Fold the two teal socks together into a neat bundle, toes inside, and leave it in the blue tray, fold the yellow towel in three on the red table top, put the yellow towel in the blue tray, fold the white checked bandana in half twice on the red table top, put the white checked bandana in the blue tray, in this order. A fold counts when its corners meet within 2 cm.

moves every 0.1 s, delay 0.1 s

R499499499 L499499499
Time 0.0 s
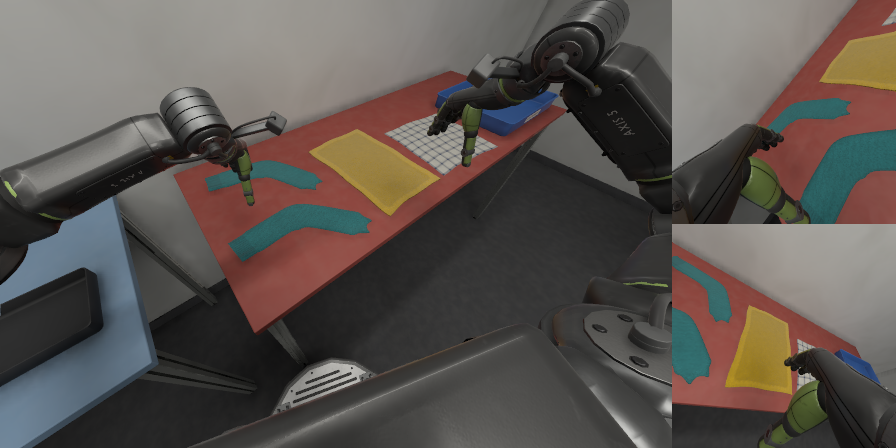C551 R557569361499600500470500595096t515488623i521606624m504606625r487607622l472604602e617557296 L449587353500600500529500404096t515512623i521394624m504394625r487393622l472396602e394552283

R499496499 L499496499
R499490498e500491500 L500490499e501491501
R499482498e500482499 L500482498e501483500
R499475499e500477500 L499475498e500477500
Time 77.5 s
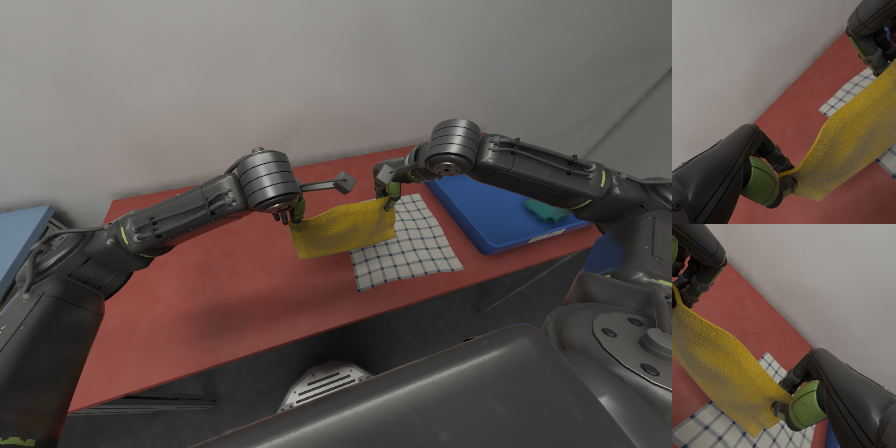C551 R530598351501600498454502589005t514528625i520547625m504547626r488547621l472549609e612560302 L483597336499600497512497401003t515472624i520454624m505454625r487453622l472451609e413569293

R535492519 L535492517e533481516
R528493514 L528494513e529490511
R520495510 L520496509501499499500
R510496505501500500500 L509497504
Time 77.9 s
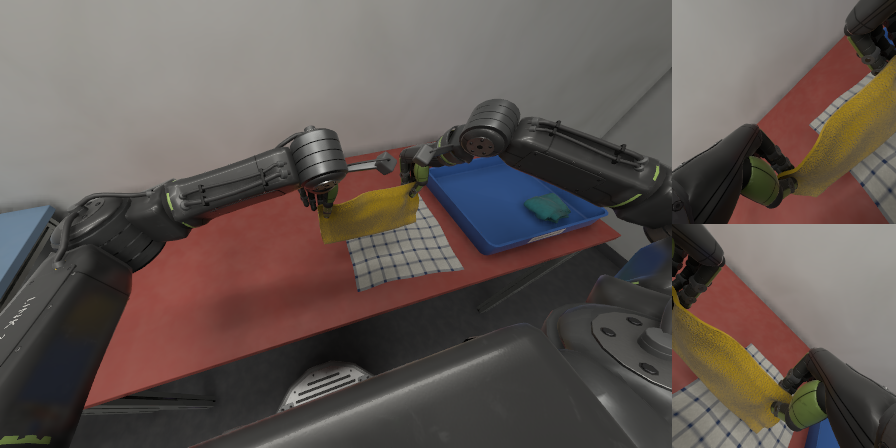C551 R543596358501600498454502589005t514528625i520547625m504547626r488547621l472549609e617557294 L495595343499600498513498401003t515472624i520454624m505454625r487453622l472451609e425563298

hold
L499498499
L499499499
hold
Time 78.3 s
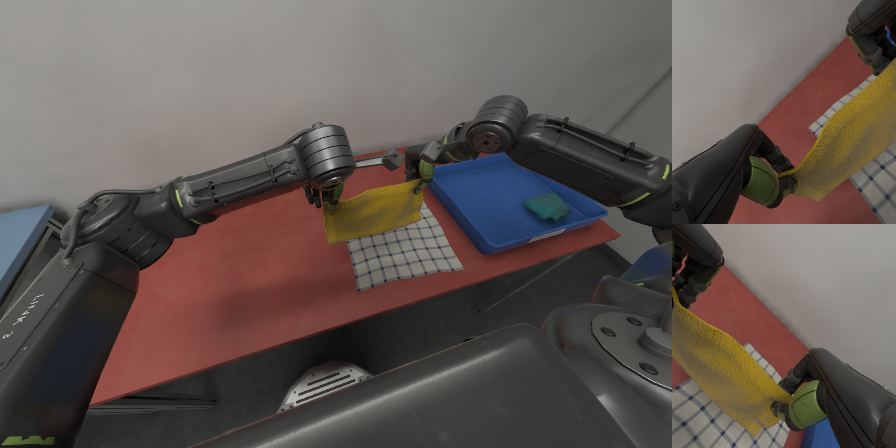C551 R544595358501600499454501589004t514528625i520547625m504547626r488547621l472549609e618556294 L496595343500600498513498401003t515472624i520454624m505454625r487453622l472451609e426563298

hold
L499499498
R499499498
hold
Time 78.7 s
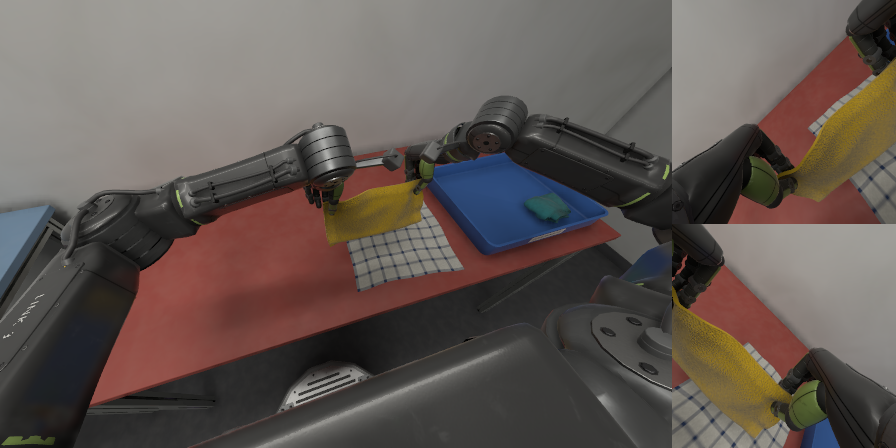C551 R544596358501600499454501589004t514528625i520547625m504547626r488547621l472549609e617556294 L496595343500600498513498401003t515472624i520454624m505454625r487453622l472451609e426563298

hold
hold
hold
hold
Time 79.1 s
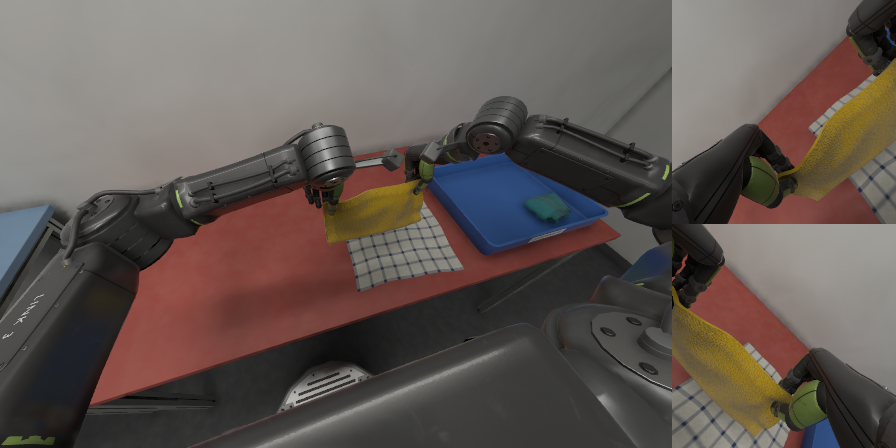C551 R544596358501600499454501589004t514528625i520547625m504547626r488547621l472549609e617556294 L496595343500600498513498401003t515472624i520454624m505454625r487453622l472451609e426563298

B500499500
B500496500
B500491500
B500484500
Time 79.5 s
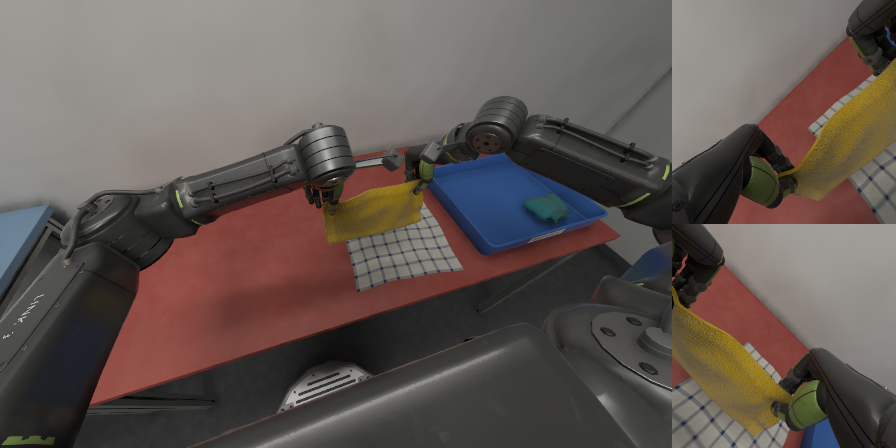C551 R544595358501600499454501589004t514528625i520547625m504547626r488547621l472549609e618556294 L497595343500600498513498401003t515472624i520454624m505454625r487453622l472451609e427563298

B500478500
R502499499 B499473500
B499468499
B499463499
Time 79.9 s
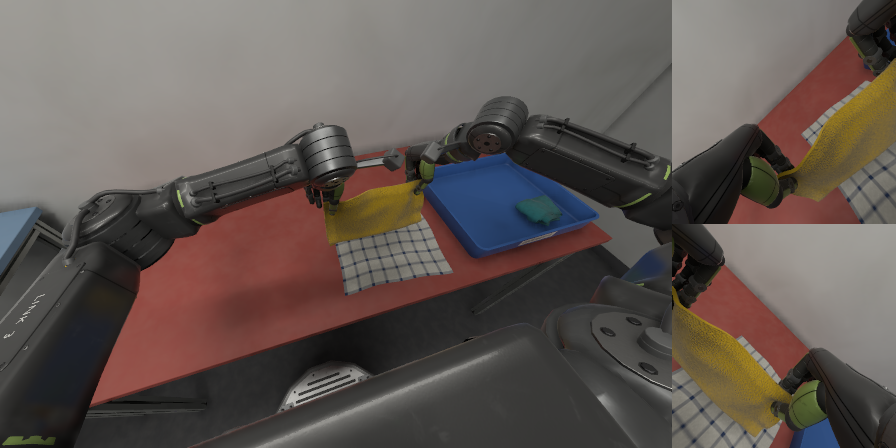C551 R544596358501600499454501589004t514528625i520547625m504547626r488547621l472549609e618556293 L497595343500600498513498401003t515472624i520454624m505454625r487453622l472451609e427563298

B500458500
B499455500
B499451500
B499448500
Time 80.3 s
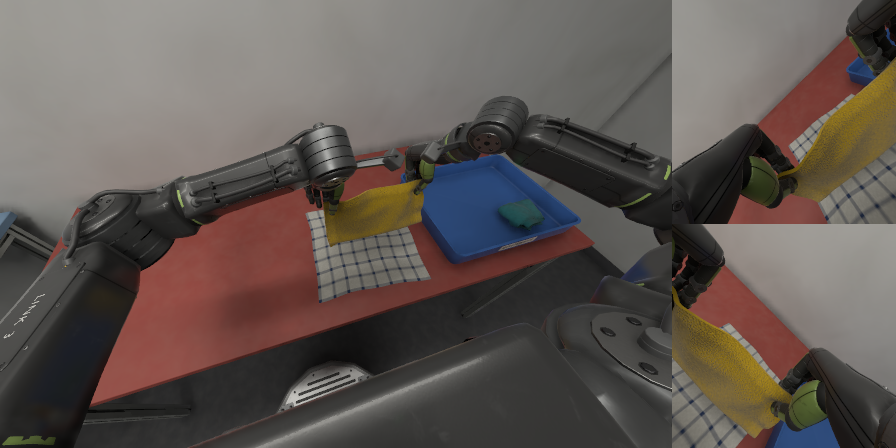C551 R544596358501600499454501589004t514528625i520547625m504547626r488547621l472549609e618556293 L497595343500600498513498401003t515472624i520454624m505454625r487453622l472451609e427563298

B499445499
B499443499
B499442500
B499442500
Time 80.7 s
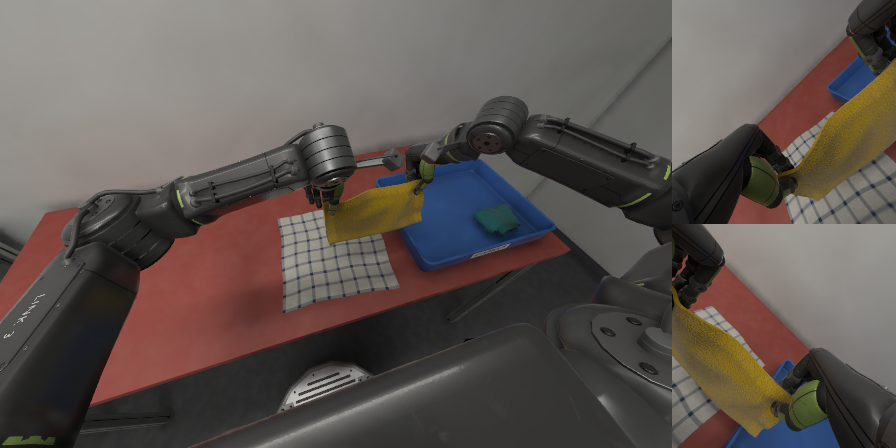C551 R544596358501600499454501589004t514528625i520547625m504547626r488547621l472549609e618556294 L496595343500600498513498401003t515472624i520454624m505454625r487453622l472451609e426563298

B499442499
B499442499
B499443500
B499445500
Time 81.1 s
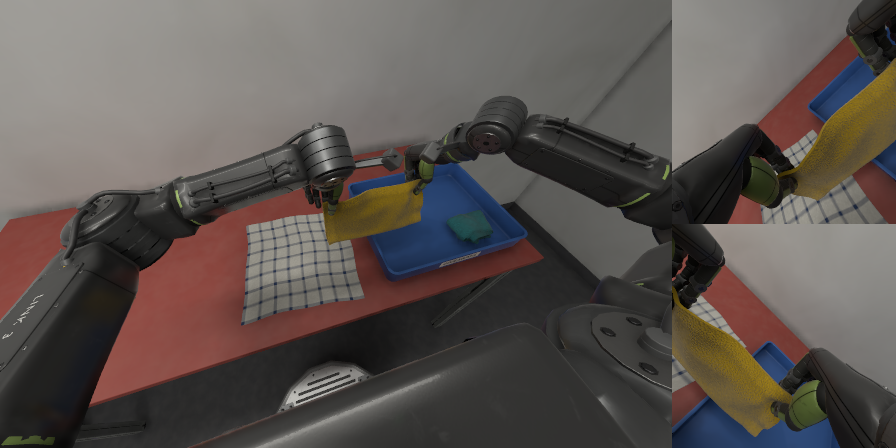C551 R544595358501600499454501589004t514528625i520547625m504547626r488547621l472549609e617556294 L496595343500600498513498401003t515472624i520454624m505454625r487453622l472451609e426563298

B500447499
B500450499
B499453500
B499457500
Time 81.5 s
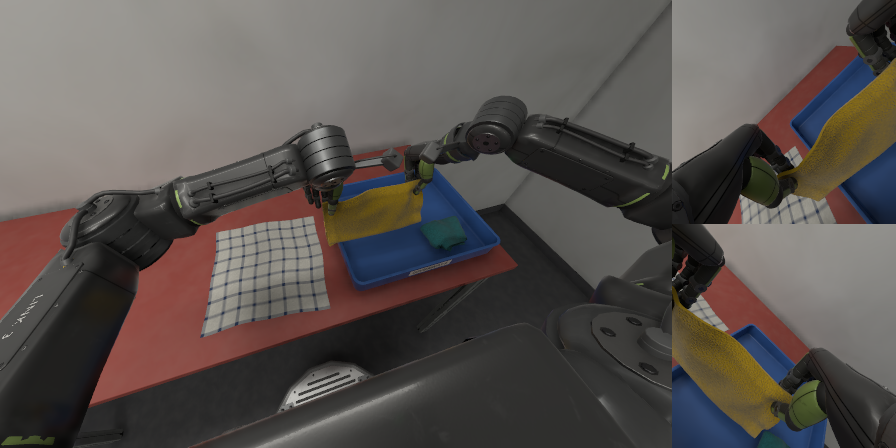C551 R544596358501600499454501589004t514528625i520547625m504547626r488547621l472549609e617556293 L496595343500600498513498401003t515472624i520454624m505454625r487453622l472451609e425563298

B499461500
B499467500
B500472500
B500477500
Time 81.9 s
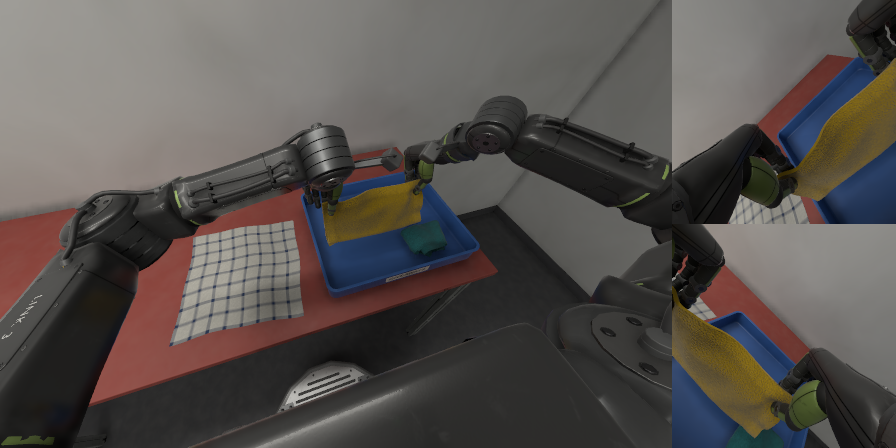C551 R543596358501600499454501589004t514528625i520547625m504548626r488547621l472549609e616556294 L496595343500600498513498401003t515472624i520454624m505454625r487453622l472451609e425563298

B500482500
B500488500
B500494499
hold
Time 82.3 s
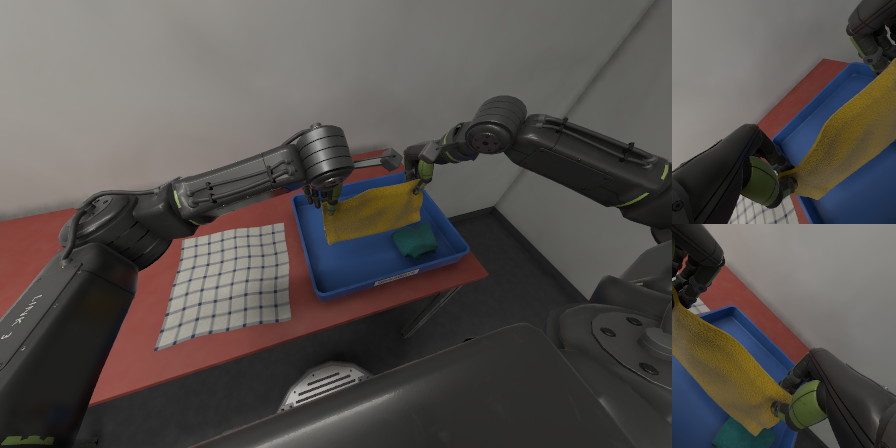C551 R543596358501600499454501589004t514528625i520547625m504548626r488547621l472549609e616556294 L495595343500600498513498401003t515472624i520454624m505454625r487453622l472451609e425563298

hold
hold
hold
hold
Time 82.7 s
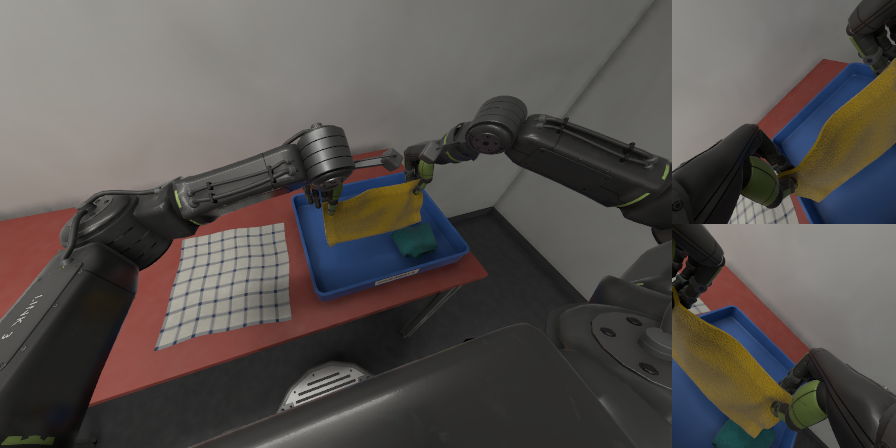C551 R544595358501600499454501589004t514528625i520547625m504548626r488547621l472549609e618556294 L496595343500600498513498401003t515472624i520454624m505454625r487453622l472451609e426563298

hold
hold
R498498498
hold
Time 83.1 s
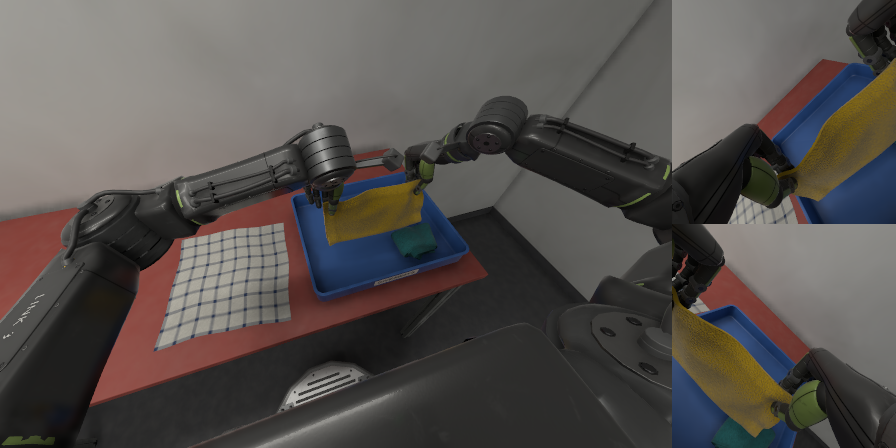C551 R544596358501600499454501589004t514528625i520547625m504548626r488547621l472549609e617556294 L496595343500600498513498401003t515472624i520454624m505454625r487453622l472451609e426563298

hold
hold
R497513500 L497512499
R495527501501499501500 L495526499501500500500
